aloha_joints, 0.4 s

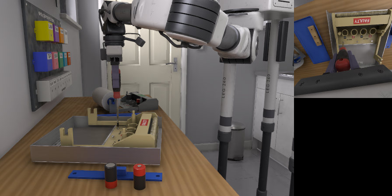R joints -33 96 76 122 77 98 111, 588 -187 178, -1 0 -100, 37 93 0, 31. Torso joints 673. Base. Camera 861 564 278, -45 -87 -19, -89 46 -1
[-0.584, 1.680, 1.326, 2.130, 1.340, 1.716, 1.941, 0.28, 0.673, 0.000, 0.000, 0.000]

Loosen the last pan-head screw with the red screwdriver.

[-0.588, 1.686, 1.348, 2.136, 1.346, 1.694, 1.785, 0.19, 0.673, 0.000, 0.000, 0.000]
